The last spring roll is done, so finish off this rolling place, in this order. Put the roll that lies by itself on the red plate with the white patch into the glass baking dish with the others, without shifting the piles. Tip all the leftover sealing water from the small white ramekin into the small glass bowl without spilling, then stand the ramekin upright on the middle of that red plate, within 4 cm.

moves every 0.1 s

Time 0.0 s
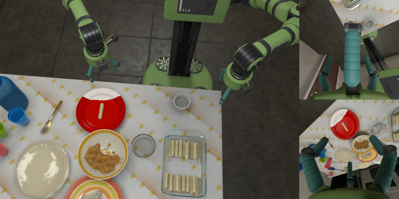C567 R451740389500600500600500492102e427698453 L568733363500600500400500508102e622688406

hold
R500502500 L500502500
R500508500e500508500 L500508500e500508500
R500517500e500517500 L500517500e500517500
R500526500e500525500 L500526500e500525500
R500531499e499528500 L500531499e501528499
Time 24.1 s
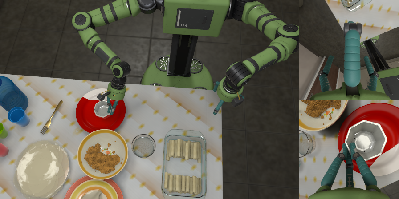C567 R450817377472580446405485527009e422758461 L568758363500600500400500508102e622713406

R485531514500500505500
R492526507
R497515503
R500507501500500500524
R501502500
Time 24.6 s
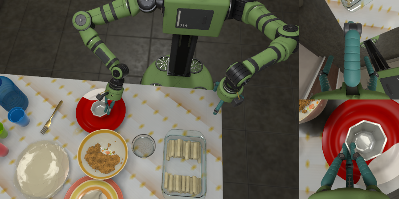C567 R446827381469578446406481527011e422760463 L568758363500600500400500508102e622713406

hold
hold
hold
hold
R502489505
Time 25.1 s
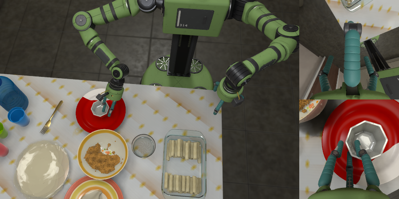C567 R446827380469578446406481526033e422760463 L568758363500600500400500508102e622713406

R505477509
R508463515
R511456519500500500540
R513450521500500500540
R513449522501500500540
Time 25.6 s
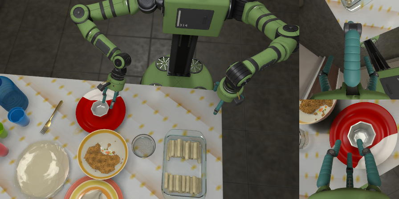C567 R449811387469578446405481526057e420754468 L568758363500600500400500508102e622713406

R511455519501500500540
R509466515500500500525
R505480509
hold
hold
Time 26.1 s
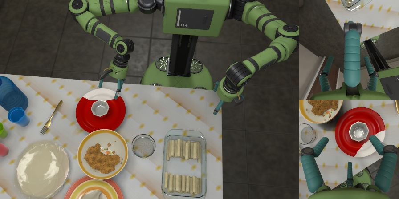C567 R453797393469578446405481526102e419750471 L568758363500600500400500508102e622713406

hold
hold
hold
hold
hold
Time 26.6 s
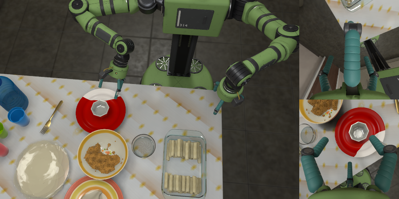C567 R453797393469578446405481526102e419750471 L568758363500600500400500508102e622713406

hold
hold
hold
hold
hold
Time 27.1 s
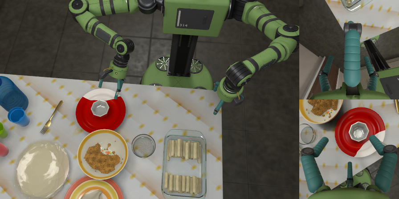C567 R453797393469578446405481526102e419750471 L568758363500600500400500508102e622713406

hold
hold
hold
hold
hold
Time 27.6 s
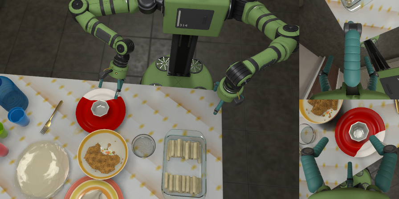C567 R453797393469578446405481526102e419750471 L568758363500600500400500508102e622713406

done
